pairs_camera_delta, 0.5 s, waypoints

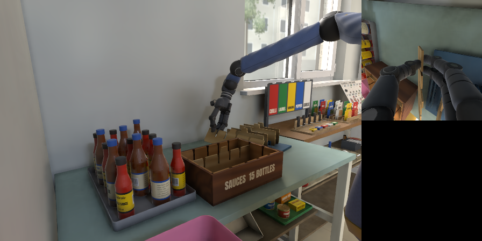R 181 47 1142, -34 93 -13, 67 34 66, 0, tips 0 -11 176, 15 9 177, -15 10 178. Base. Camera 387, -4 -98 -21

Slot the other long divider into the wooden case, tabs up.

position x=-4 y=-61 z=-25 rotation rx=+17.8 ry=+3.9 rz=-20.3 thumb thumb_x=+0 thumb_y=+26 thumb_z=-14 index index_x=+0 index_y=-18 index_z=-8 middle middle_x=+0 middle_y=-21 middle_z=-10 | base forward=+0 left=+0 turn_left=+0.0
